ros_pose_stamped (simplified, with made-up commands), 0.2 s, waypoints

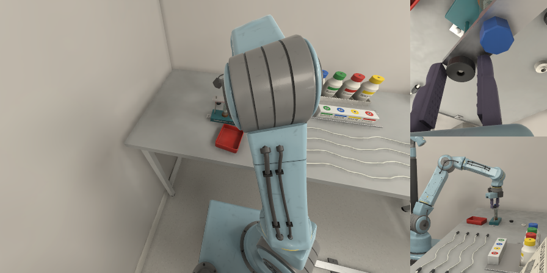R 510 180 124, 0 0 -100, 60 80 0, 33. Camera 13 200 490, 60 12 -79, 20 -98 0
pose: {position: {x: 0.5104, y: 0.1796, z: 0.1238}, orientation: {x: 0.318, y: 0.948, z: 0.002, w: 0.001}}
gripper: {position: 0.0331}

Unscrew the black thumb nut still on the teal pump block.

pose: {position: {x: 0.5152, y: 0.1737, z: 0.1237}, orientation: {x: 0.531, y: 0.848, z: 0.002, w: 0.002}}
gripper: {position: 0.0337}
